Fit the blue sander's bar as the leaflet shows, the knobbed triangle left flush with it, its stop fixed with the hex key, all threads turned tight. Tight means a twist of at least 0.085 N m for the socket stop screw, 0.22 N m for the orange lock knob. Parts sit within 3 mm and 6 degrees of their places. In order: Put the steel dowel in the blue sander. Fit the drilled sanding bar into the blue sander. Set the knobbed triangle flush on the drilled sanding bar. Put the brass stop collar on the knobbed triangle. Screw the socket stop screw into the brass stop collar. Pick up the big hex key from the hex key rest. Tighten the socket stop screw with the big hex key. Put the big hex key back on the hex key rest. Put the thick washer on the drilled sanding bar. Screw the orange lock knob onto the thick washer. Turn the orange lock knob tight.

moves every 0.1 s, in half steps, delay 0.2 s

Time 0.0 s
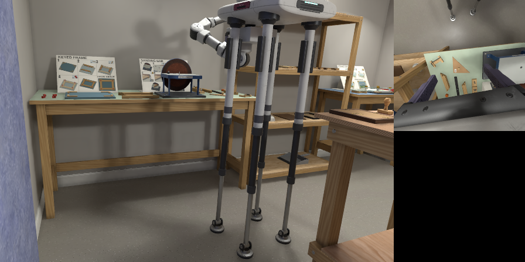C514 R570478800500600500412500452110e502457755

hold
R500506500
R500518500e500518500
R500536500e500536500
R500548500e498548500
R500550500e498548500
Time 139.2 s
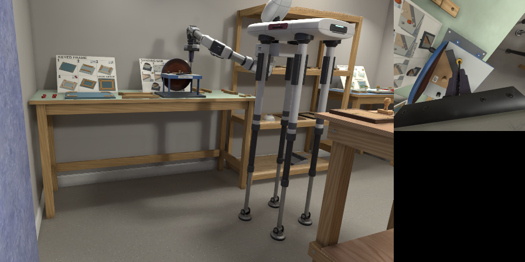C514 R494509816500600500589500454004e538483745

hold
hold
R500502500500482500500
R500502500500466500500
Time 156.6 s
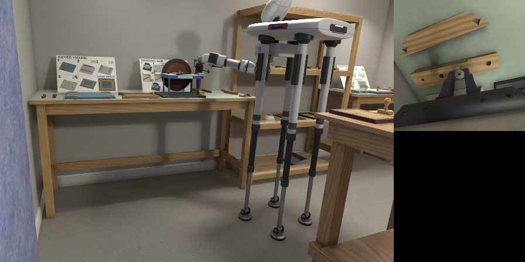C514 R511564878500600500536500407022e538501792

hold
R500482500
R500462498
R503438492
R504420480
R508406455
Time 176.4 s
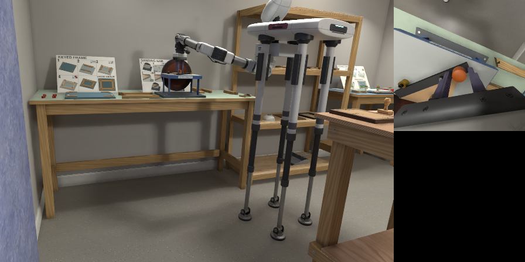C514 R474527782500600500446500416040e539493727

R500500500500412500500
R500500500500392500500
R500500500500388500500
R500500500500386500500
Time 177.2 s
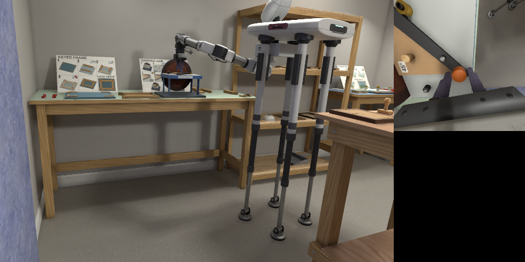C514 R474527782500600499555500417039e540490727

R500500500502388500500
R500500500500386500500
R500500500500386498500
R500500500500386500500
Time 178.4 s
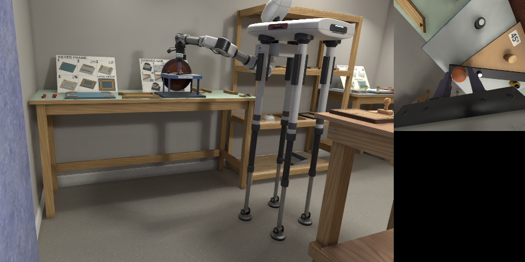C514 R474527782500600500495500600039e544480728

R500498500500386500500e498504498
R500500500500386500500
R498502500500386498500
R500500500500388500500e498504500
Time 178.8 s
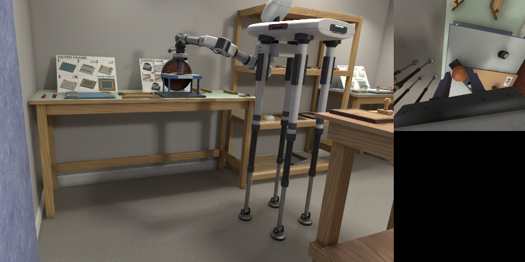C514 R474527783500600500423500563039e544479728

R502498500500396500500
R500502500500432500500
R500500500500474500500
hold
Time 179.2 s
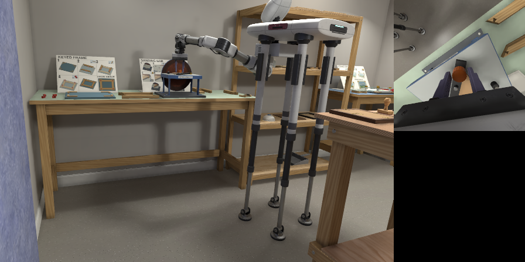C514 R474527782500600500400500491039e544480728

R500498500500500500461
hold
R500500500
hold
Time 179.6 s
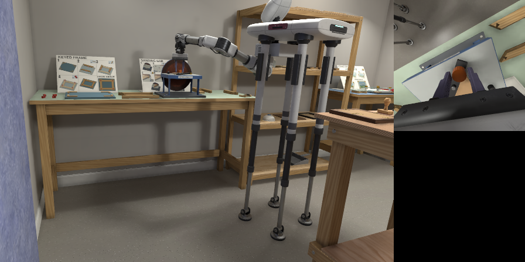C514 R474527782500600500401500486039e544479728

hold
hold
R500500500500508500500
R500500500500548500500
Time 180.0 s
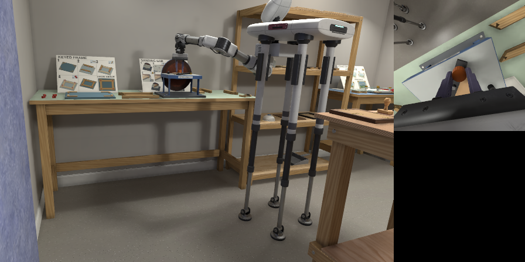C514 R474527783500600500401500486031e544479728

R500500500500588500500
R500500500500608500500
R500500500500612500500
R500500500500614500500
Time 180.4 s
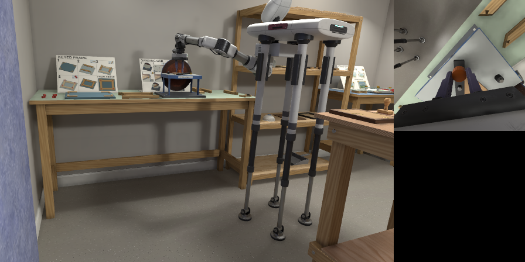C514 R474527783500600500404500529031e544481728

R500500500500614500500
R498500500500614500500
R498500500500614500500
R498500500500614500500
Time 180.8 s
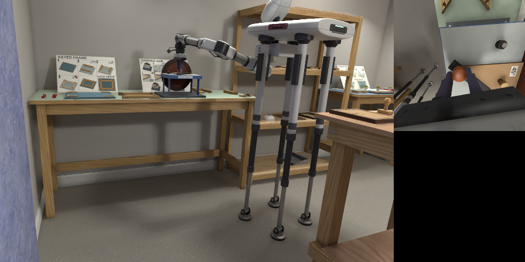C514 R474527782500600500457500590031e542484727

R498500500500614500500
R498500500502612500500
R498500500502612500500
R498500502500614502500
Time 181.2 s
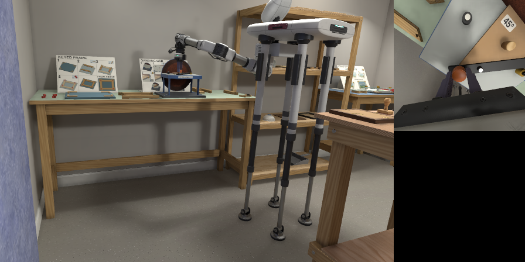C514 R474527782500600500538500592031e541487727

R498500502502614502500
R500500502502614500500
R500500502500614500500
R500500502500614500500e500498502
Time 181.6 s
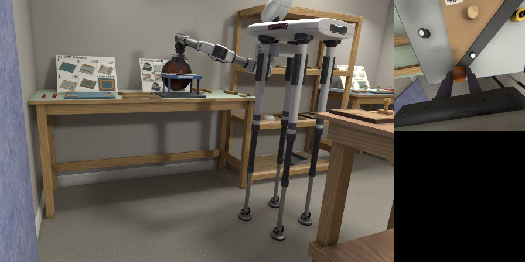C514 R474527782500600500594500534031e540490727

R500500502502614500500
R500500502502614500500
R500500502500612500500
R500500502502612500500
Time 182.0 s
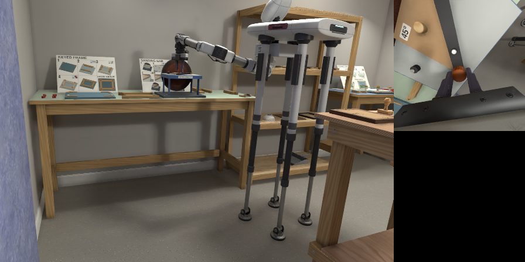C514 R474527782500600500588500453031e540491727

R500500502502614500500e504492496
R500500500502614500500e506482497
R500500500502614500500
R500500500502614500500
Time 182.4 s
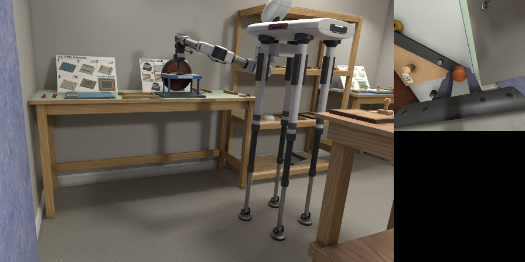C514 R474527782500600500525499403031e540492727

R500500500502606500500
R500500500502568500500
hold
hold
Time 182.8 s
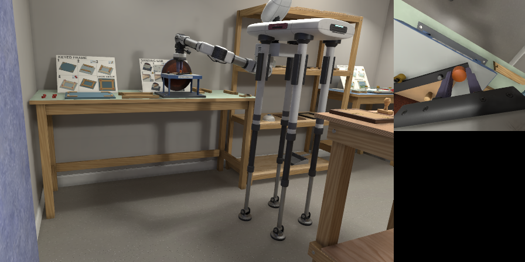C514 R474527782500600499450500414031e540492727

hold
R500500500502500500510
R500500500502500500508
hold
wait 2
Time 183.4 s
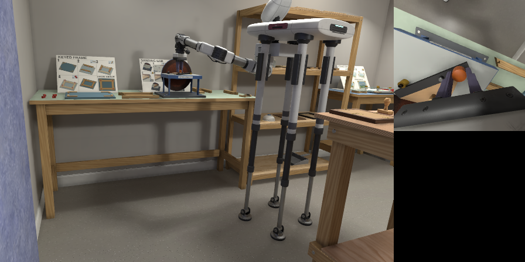C514 R474527782500600500446500416036e540492727

hold
R500500500500476500500
R500500500500430500500
R500500500500398500500
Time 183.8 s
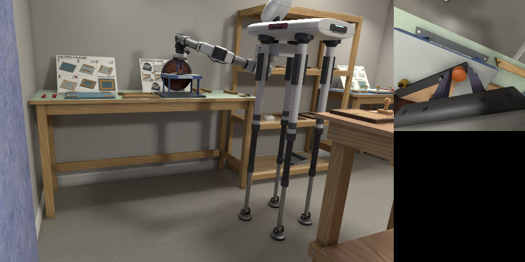C514 R474527782500600500447500415039e540492727

R502500500500388500500
R502500500500388498500
R500498500500388498500
R498498500500386500500
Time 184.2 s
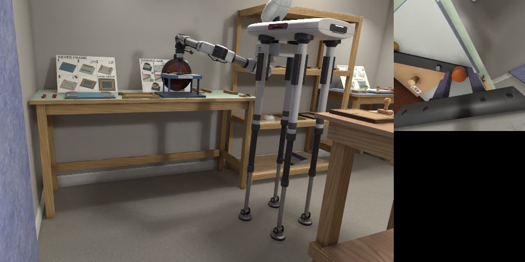C514 R474527782500600500517500401039e540490726

R500500502500386500500
R500500500500386500500
R500500500500386500500
R500500500500388500500
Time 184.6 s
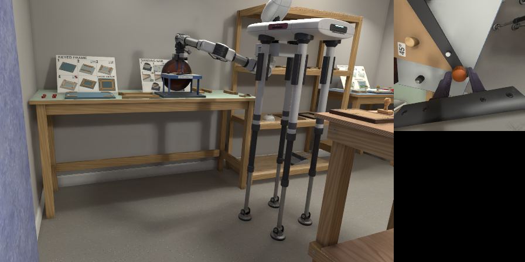C514 R474527783500600500584500446039e541488727

R500500500500388500500
R500500500500386500500
R500500500500386500500
R500500500502386500500e510478501
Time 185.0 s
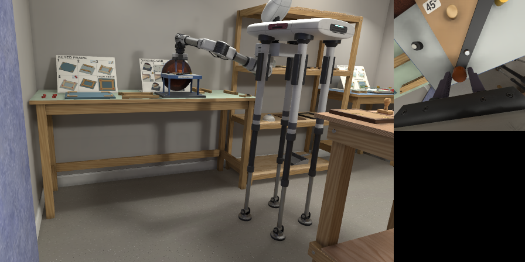C514 R474527783500600500597500526039e542485727

R500498500502388500500
R500498500500388498500
R500500502500386498500e500500502
R500502500500386500500
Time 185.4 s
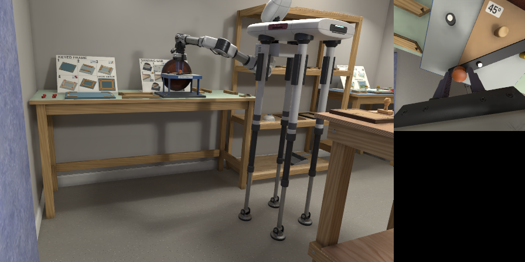C514 R474527782500600500545500589039e544481727

R500502498500386500500e502496498
R500498500500388500500e498504500
R500500500500388500500
R500500500500386500500e502492502
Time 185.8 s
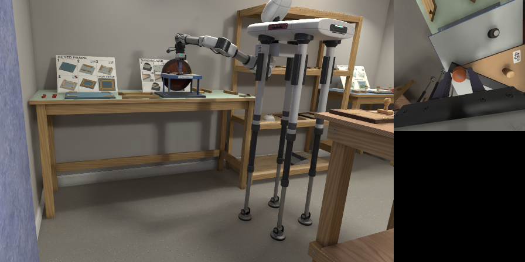C514 R474527782500600500464500593039e544479728

R500498500500386498500e498504500
R500500500500386498500
R500502500500386500500e498502500
R500500500498412500500e496512498
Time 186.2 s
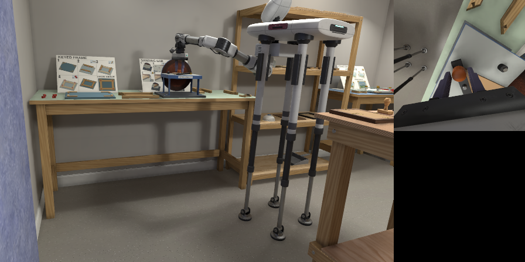C514 R474527783500600501407500536039e544480728

R500500500500456500500
hold
hold
R500500500500502500461
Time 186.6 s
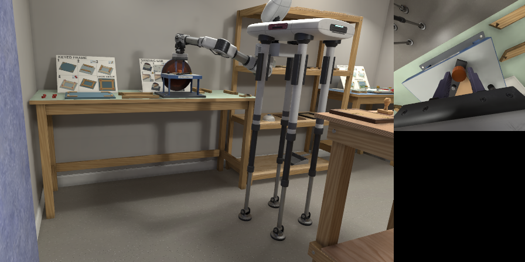C514 R474527783500600500401500486039e543481727

R500500500
hold
hold
hold
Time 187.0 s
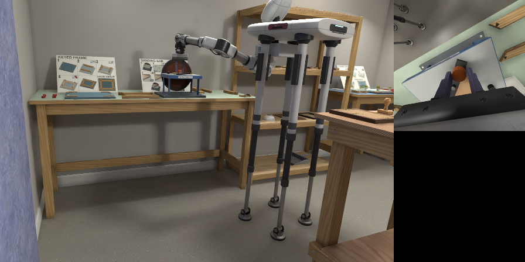C514 R474527783500600500401500487031e543481727

hold
R500500500500524500500
R500500500500568500500
R500500500500602500500
R500500500500612500500
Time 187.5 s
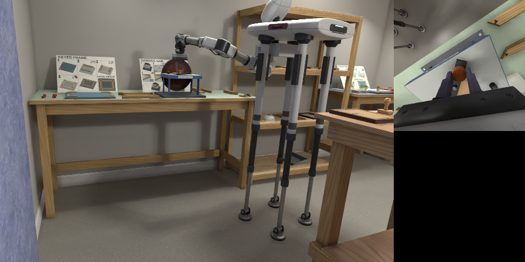C514 R474527783500600500400500500030e543481727

R500500500500612500500
R498500500500614500500
R498500500500614502500
R498500500500614502500
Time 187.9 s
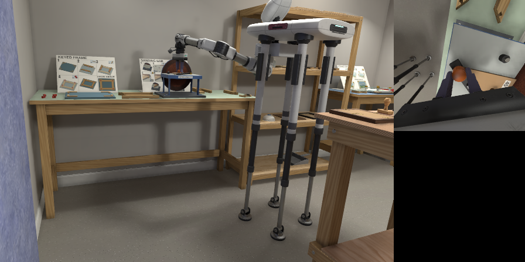C514 R474527783500600500431500573030e542485727

R498500500500614502500
R498500500500614502500
R498500500500612502500
R498500500502612502500
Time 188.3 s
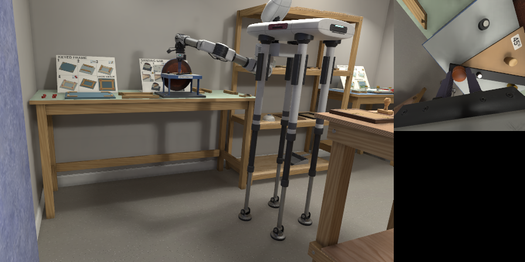C514 R474527782500600500508500600030e541488727

R498500502502614502500
R498500502502614502500
R498500502502614500500
R498498502502614500500e500498502
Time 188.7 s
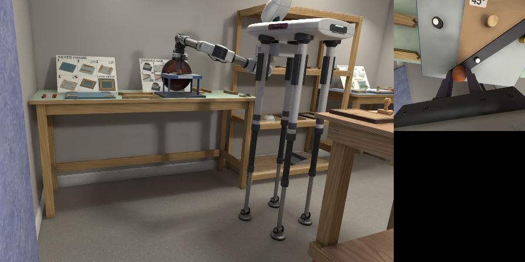C514 R474527782500600500579500561030e540490727

R500498502502614500500
R500498502502614500500
R500498502502614500500
R500498502502614500500
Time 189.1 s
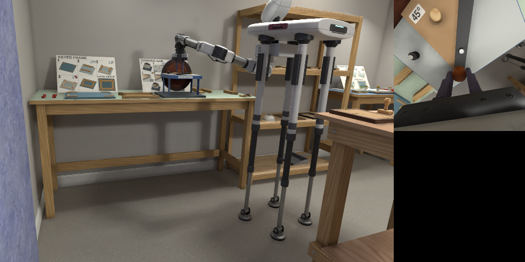C514 R474527782500600499598500482030e540491727

R500498502502612500500e500500500
R500498502502612500500e506482499
R500498502502614500500
R500498500502614500500
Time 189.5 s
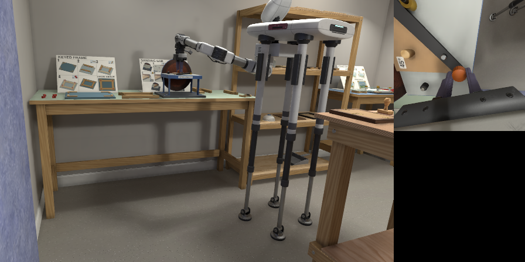C514 R474527782500600499554499416030e540492727

R502498500502614500500
R502498500502614500500
R502498500502588500500
R500498500502544500500
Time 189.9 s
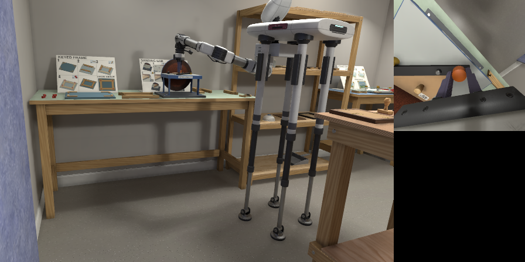C514 R474527782500600499473499404030e540492727

hold
hold
hold
hold
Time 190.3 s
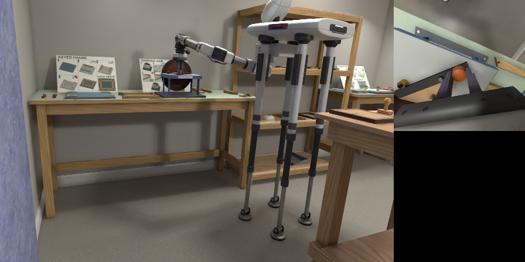C514 R474527783500600499446499416030e539493727

hold
R502496498
hold
hold
R502496500500500498510
R502496500500500498509
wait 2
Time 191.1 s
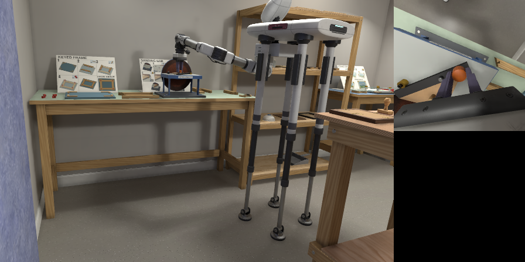C514 R474527783500600499446499416030e539493727

R500498498
hold
R500502500500476500500
R500500500500432500500
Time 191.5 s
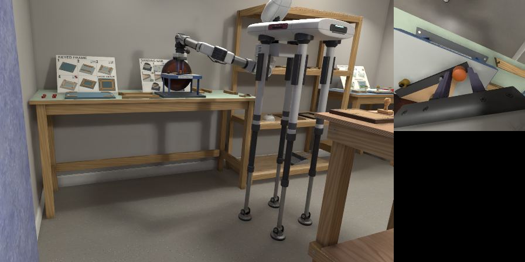C514 R474526782500600500446500416039e539493727

R500500500500398500500
R500500500500388500500
R500500500500386500500
R500500500500386500500
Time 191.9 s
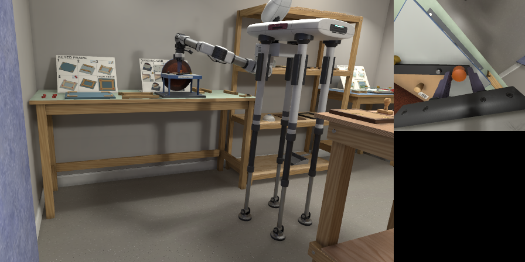C514 R474526782500600500496500400039e540492727

R500500500500386500500
R500500500500388500500
R500500500500388500500
R500500500500386500500
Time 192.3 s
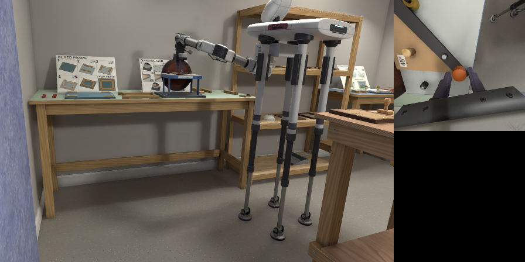C514 R474526782500600500564500423039e541489727

R500500500500386500500
R500500500502388500500
R500498500502388500500
R500500500500386500500e508478503
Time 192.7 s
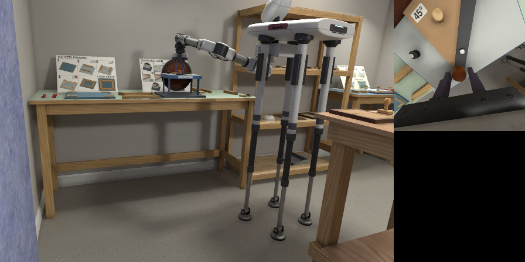C514 R474527782500600500600500506039e542487727

R500500502500386498500
R500500502500386498500
R500500500500386500500
R500498500500388500500
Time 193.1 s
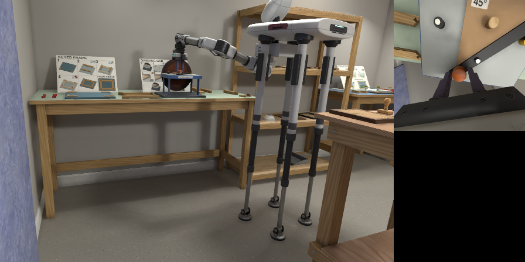C514 R474527782500600500563500578039e543483727

R500500500500388500500e502498498
R500500500500386500500
R500500500500386500500e502496500
R500498500500388500500e498506498
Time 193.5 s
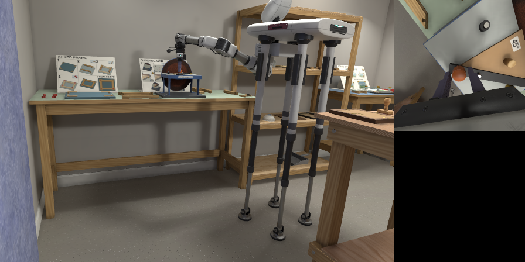C514 R474527782500600500485500599039e544480728

R500500500500388498500
R500502498500386498500
R500500500500386500500e498502500
R500498500500386500500
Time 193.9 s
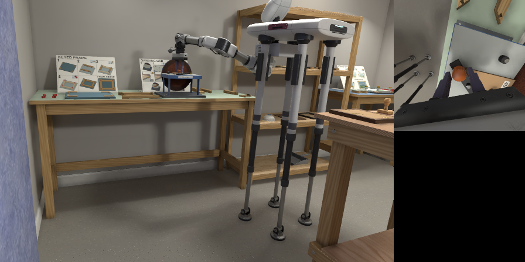C514 R474527782500600500416500555039e544480728

R500500500500412500500
R500500500498456500500
hold
hold
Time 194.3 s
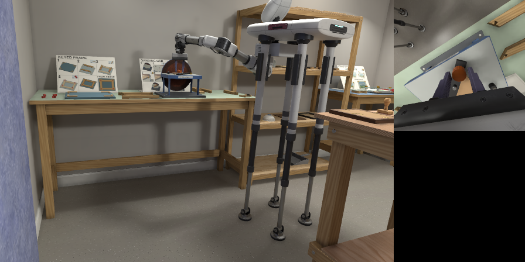C514 R474526782500600500401500488039e544479728

R500500500502500500461
hold
hold
hold
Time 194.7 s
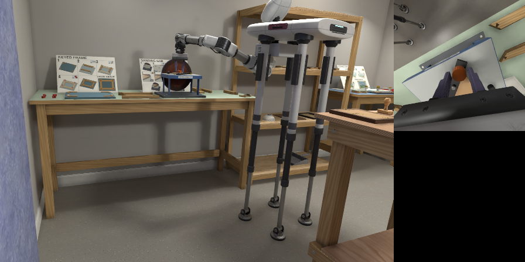C514 R474526782500600500401500486039e544479728

hold
hold
R500500500500526500500
R500500500500570500500
